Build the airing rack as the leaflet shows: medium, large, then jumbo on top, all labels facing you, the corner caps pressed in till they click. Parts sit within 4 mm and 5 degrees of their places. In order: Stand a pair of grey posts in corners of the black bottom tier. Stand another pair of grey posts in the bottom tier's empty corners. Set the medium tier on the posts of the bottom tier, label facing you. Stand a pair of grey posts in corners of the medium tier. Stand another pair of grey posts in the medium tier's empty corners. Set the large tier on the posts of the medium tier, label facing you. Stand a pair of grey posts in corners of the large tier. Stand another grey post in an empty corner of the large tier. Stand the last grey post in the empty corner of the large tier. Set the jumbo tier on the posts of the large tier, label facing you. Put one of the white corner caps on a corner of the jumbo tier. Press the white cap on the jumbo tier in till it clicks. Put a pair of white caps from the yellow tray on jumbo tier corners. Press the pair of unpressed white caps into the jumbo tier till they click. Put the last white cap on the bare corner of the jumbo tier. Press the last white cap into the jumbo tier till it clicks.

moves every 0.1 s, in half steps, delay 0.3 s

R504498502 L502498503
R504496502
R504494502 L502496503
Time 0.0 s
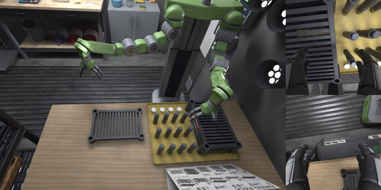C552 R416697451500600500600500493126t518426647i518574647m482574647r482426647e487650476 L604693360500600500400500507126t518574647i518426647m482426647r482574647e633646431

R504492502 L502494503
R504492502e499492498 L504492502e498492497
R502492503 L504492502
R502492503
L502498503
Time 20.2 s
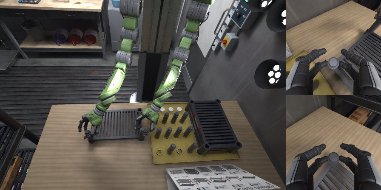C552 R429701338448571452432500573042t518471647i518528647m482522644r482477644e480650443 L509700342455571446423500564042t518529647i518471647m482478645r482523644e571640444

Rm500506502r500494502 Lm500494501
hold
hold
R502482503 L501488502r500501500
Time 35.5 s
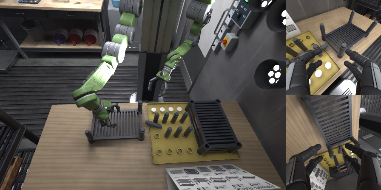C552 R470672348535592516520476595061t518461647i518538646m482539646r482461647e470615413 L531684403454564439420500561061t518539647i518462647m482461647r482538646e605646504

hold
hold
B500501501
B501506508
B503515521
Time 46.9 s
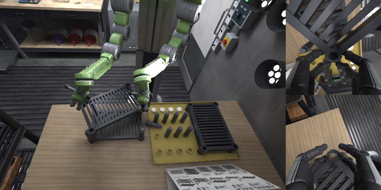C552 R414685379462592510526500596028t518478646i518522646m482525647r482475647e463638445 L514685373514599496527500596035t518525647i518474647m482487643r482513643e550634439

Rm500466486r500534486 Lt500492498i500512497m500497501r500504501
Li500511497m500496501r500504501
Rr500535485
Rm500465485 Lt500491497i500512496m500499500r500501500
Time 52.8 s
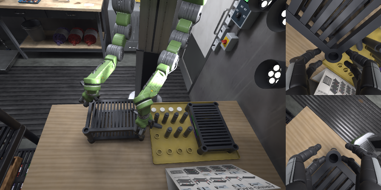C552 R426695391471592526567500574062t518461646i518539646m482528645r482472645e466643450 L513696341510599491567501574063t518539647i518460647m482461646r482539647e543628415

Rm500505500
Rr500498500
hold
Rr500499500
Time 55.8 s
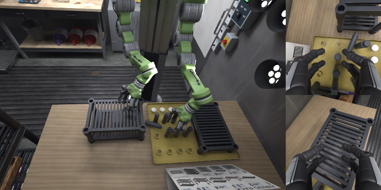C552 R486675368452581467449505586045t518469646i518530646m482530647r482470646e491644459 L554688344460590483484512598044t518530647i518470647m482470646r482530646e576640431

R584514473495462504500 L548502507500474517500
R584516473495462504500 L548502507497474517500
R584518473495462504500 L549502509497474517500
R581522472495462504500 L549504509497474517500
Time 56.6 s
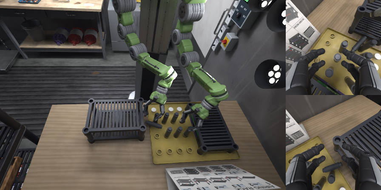C552 R524681354471576442411502546045t518469646i518530646m482530647r482470646e502645457 L576689346449578464446504584044t518530647i518470647m482470646r482530646e586645442

R574528476494462502500 L520510507498488507500
R568526478494464502500 L511506505498492504500
R553526484494470499500 L502506503
R535522490494478499500 L500502503
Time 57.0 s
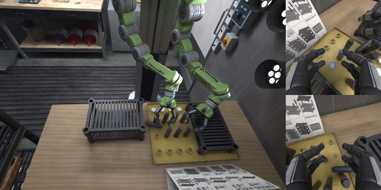C552 R543687348486573433402500520045t518469646i518531646m482530647r482470646e507645454 L584691346448572454434500575044t518530647i518470647m482470646r482530646e587648447

R516516495497486500500 L500500503
R504508499499492498500 L500500503498500501500
hold
hold
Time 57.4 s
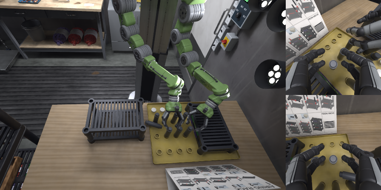C552 R554692345499571429400499501045t518469646i518531646m482530647r482470646e509645452 L585693347448571452432500574044t518530647i518470647m482470646r482530646e588649448

hold
hold
R498498501
hold
L495498504
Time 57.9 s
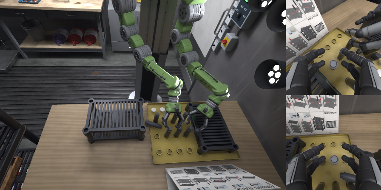C552 R554693345501571429400500499045t518469646i518531646m482530647r482470646e509645452 L585693347448570452432500573044t518530647i518470647m482470646r482530646e588649448

hold
hold
R497500502 L497500502
R495512504 L496512501
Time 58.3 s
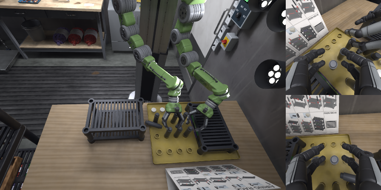C552 R554693344501571429400500499045t518469646i518531646m482530647r482470646e509645452 L585693347448570452432500574044t518530647i518470647m482470646r482530646e588649448

R492528503 L494526502
R494542502 L495540504
R497548502t500502500i500498500m500497500r500502500 L498548504t500497500i500503500m500502500r500498500
R500538503t500508500i500492500m500491500r500508500 L500538503t500495500i500505500m500508500r500492500
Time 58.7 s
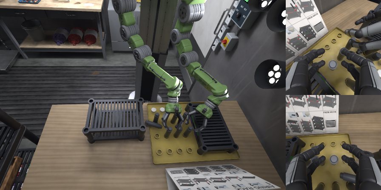C552 R554695345501571429400500499045t518469646i518531646m482530647r482470646e509645452 L585695347448570452432500574044t518530647i518470647m482470646r482530646e587649448

R500522503t500502500i500497500m500496499r500503500 L500522503t500495500i500505500m500510500r500490500
R498510504t500512497i500483496m500483495r500517496 L498508501t500495500i500505500m500504500r500495500
Rt500503500i500498500m500497500r500502500 Lt500495500i500505500m500504500r500495500
Rt500504501i500497501m500501501r500499501 Lt500498500i500502500m500500501r500499500
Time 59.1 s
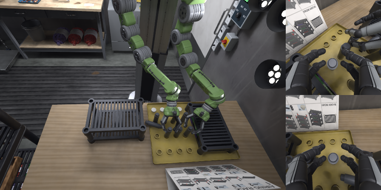C552 R553704344501571429400500499037t518474646i518527646m482526647r482473646e509647452 L584704347448570452432500574037t518526647i518473647m482474646r482526646e587651448

Rt500501500i500499500m500496499r500505499 L498498504t500495498i500509497m500510497r500490497
R498498501t500512495i500481493m500479492r500521492 Lt500488495i500518493m500520493r500480493
Rt500521490i500469484m500467484r500534484 Lt500484493i500524490m500526489r500474489
Rt500517492i500474487m500469485r500531485 Lt500489495i500516493m500524490r500476490
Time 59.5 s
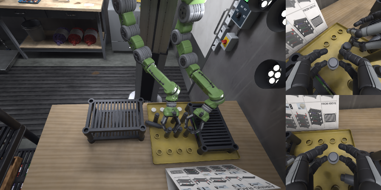C552 R553705345501571429400500499026t518479646i518521646m482523646r482476646e509647452 L584704347448570452432500574028t518522647i518478647m482476647r482522647e587652448

Rt500506498i500491497m500473489r500527489 Lt500509505i500487506m500502501r500500501
R497496502t500489506i500518509m500499502r500501502 Lt500511506r500500501
Rt500488506
R497496502t500490504 Li500494502m500504500r500498500
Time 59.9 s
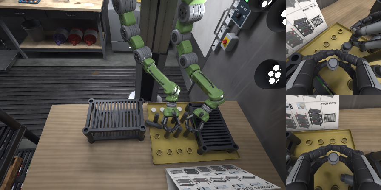C552 R553705344501571429400500499000t518491641i518502638m482521645r482479645e509647451 L584705347448570452432500574000t518509641i518496639m482478646r482520646e587652448

R497498502r500504500 Lt500501500m500505499r500497499
Rm500497499
Ri500501500m500496499r500505499 Lr500496499
R497494502 L498494501m500505499r500495499
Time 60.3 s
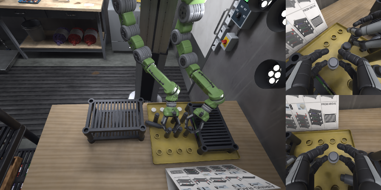C552 R553704344501571429400500499023t518480647i518519647m482522648r482477648e509647451 L584704347448570452432500574023t518520647i518480647m482478648r482522647e587652448

R497484502m500495499 L500486503m500506498
R498462501498504501500m500495498r500506498 L498470504
R500434503500512500500m500494498 L497450502r500494499
R496418505500520500500 L498430501m500506498r500493498
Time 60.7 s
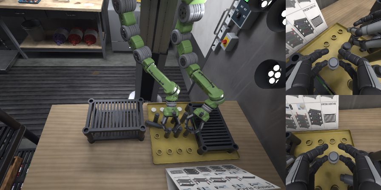C552 R553704344501571429400500499024t518480646i518520647m482522648r482478648e509647452 L584704347448571452432500574023t518520647i518480647m482478647r482522647e587652448

R488414504500524500500m500493498r500506498 L500418503
R470418502500524500500r500507498 L495412504m500507498r500492498e501482494
R446420500500522500500 L487414502r500492498e500486493
R424426498500520500500m500492497e492488496 L472420499500498500500e494482495
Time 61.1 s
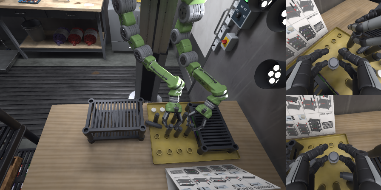C552 R552690344494571429400500509024t518480646i518520647m482522647r482478647e510644452 L584693347448570452432500573023t518520647i518480647m482479647r482522647e587649449

R413434499500516500500r500508497 L452428498500496500500
R406440500500512500500m500492497 L434442499500496500500m500508497r500491497
R404442501500510503500m500491497 L423456500500496500500
R404444498500510503500 L416466500500494500500m500509497
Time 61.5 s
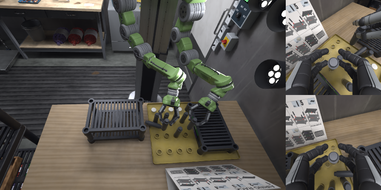C552 R540674344483571431403501524024t518480646i518520647m482522647r482478647e509640451 L581675346449571451431500572023t518520647i518480647m482478647r482522647e586646448

R404450498500510500500r500509497 L413476497500494500500r500491497
R402454498500510500500m500490498 L410480496500494500500r500490497
R399462497501510502500 L412482498500494500500m500510497
R396468497501512502500r500510497 L412482498498494501500
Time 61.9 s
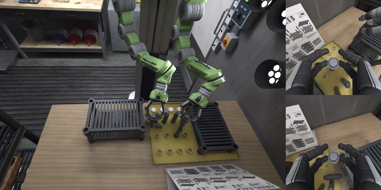C552 R520662343478570432405500531024t518480646i518520647m482522647r482478647e501641452 L564667345451571449428500569023t518520647i518480647m482478647r482522647e581644450

R394472498498512501500m500489497 L409484497498494501500
R393480499498512501500 L409484497500492500500m500511497r500489497
R393486496500514500500 L410486499500492500500
R392494495500514500500r500511497 L410488499498492501500
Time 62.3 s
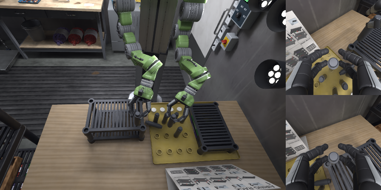C552 R498655342473571435407500538024t518480646i518520647m482522647r482478647e494640451 L545663344453571447425500566023t518520647i518480647m482478647r482521647e576643451

R392498495500514500500m500488496 L409490497498494501500m500512497r500489496
R395504495500514500500 L416492497500494500500
R395510495498516501500r500512497 L424496498500494500500r500488496
R395514495498516501500m500488496 L440502499500494500500m500513496
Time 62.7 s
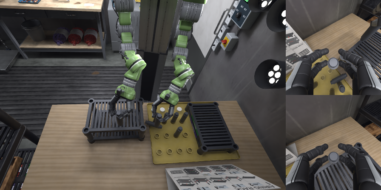C552 R475653341467571437411500546024t518480646i518520647m482522647r482478647e486640450 L526661343457571444421500561023t518520647i518480647m482478647r482521647e570642449

R396514497501516502500m500487496 L458506501
R400516496500516500500r500513496 L478508504
R403520497498516501500 L492508503m500514496
R419520498498514501500 Lr500487497
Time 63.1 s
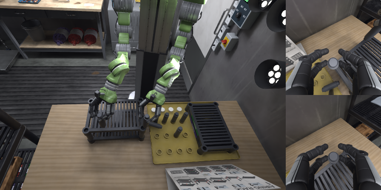C552 R452655339460571441417500556024t518480646i518520647m482521647r482478647e479640448 L511661341459571443419500558023t518520647i518480647m482478647r482521647e564641446

R442518498500510500500r500514496 L501500502
R466514500500508500500m500486495 L502500503m500514495r500487496
R486510501r500514495
R497504502498502501500 Lm500515495r500486495
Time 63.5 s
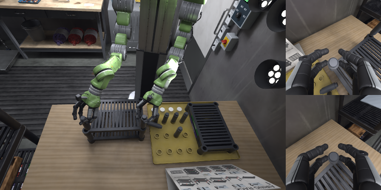C552 R432660338454571446424500565024t518480646i518520647m482521647r482478647e472639445 L509662341459571443419500558023t518520647i518480647m482479647r482521647e563641446

R502500503r500515495
hold
Rm500485495
Rr500515495 Lm500515495r500485495
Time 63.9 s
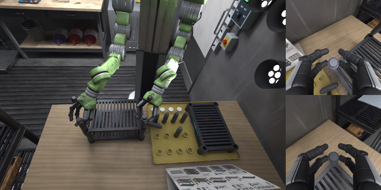C552 R429662337453571447426500567024t518480646i518520647m482521647r482479647e470639444 L509663341459571443419500558023t518520647i518480647m482479647r482521647e563641446

hold
Rr500516495 Lm500516495
hold
Rr500516494
Rm500484494 Lm500516494r500484494
hold
R502498503r500517494 L504498502
Lm500517494r500484494
R502498503m500483494
Lr500483494
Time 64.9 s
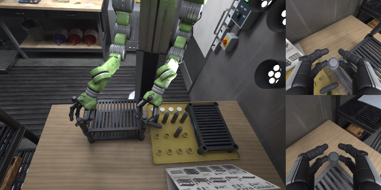C552 R429662337453570447426500567024t518480646i518520647m482521647r482479647e471639444 L509663342459571443419500558023t518520647i518480647m482479647r482521647e563641446

hold
R502500503 L500500503
R501506504m500482494r500518494 L500506503m500518494
R500514507 L500514503
R502520506 L500520503m500518493r500482494
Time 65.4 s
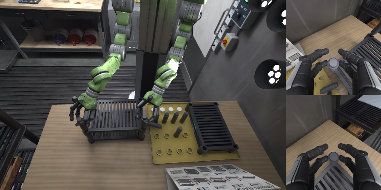C552 R429662338453570447426500567024t518480646i518520647m482521647r482479647e471639444 L509663341459571443419500558023t518520647i518480647m482479647r482521647e563641446

R502522503t500498500i500502500m500484494r500516494 L501522502t500502500i500498500m500516494r500484494
R501520502 L501520502
R501516502 L501516502
R501508502 L501508504r500485494
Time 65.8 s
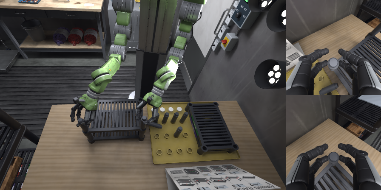C552 R429666338453570447426500567024t518480646i518520647m482521647r482479647e471641445 L509666341459571443419500558023t518520647i518480647m482479647r482521647e563642446

hold
Rm500485494r500515494 L501500502m500515494
L501500502
L501500502500498500500m500515494
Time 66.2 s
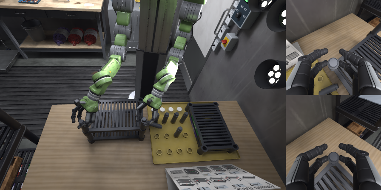C552 R429669338453570447426500567028t518478647i518522647m482521647r482479647e471642446 L509669341459571443419500558027t518522647i518479647m482479647r482521646e564643447

Lm500515494r500486495
Rt500495500i500506500m500492496r500509496 Lt500505500i500494500m500509495r500491496
Rt500489500i500511500m500499497r500502497 Lt500511500i500489500m500502496r500498497
Rt500484500i500516500m500507498r500494498 Lt500516500i500484500m500494498r500506499
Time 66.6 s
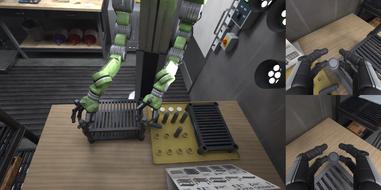C552 R429669338453570447426500567028t518478647i518522647m482521646r482479646e471642446 L509669341460571442418500557027t518522647i518478647m482479646r482521646e564643447

Rm500510499r500490499 Li500487500m500491499r500510499
Rm500512501r500488500 Lm500489501r500512501
Rm500511502r500488502 Lm500488503r500512502
Rm500508502r500491502 Lm500491503r500509502
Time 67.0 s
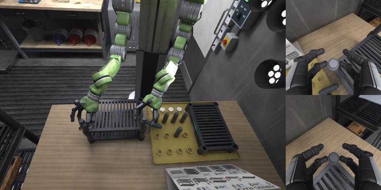C552 R429669338453570447426500567053t518465647i518534647m482525644r482476644e471642446 L509669341460571442418500557052t518535647i518467647m482476644r482524645e564643447

Rm500505501
Lm500497500
hold
hold
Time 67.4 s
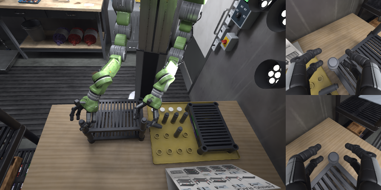C552 R429669338453570447426500567061t518461647i518538647m482538646r482462646e471642446 L509669341460571442418500557061t518539647i518461647m482463647r482538647e564643447

R501482504 L501486502e498504494
R502466503501500502500 L501474502
R504458502504500505500 L502462503501500502500
R510458503506498505500 L502456503502502503500
R533476515505494504500 L512466506504504505500
R560494528502488503500t500503500i500497499m500497500r500503500 L524480512506506505500t500497500i500503500m500503500r500497500
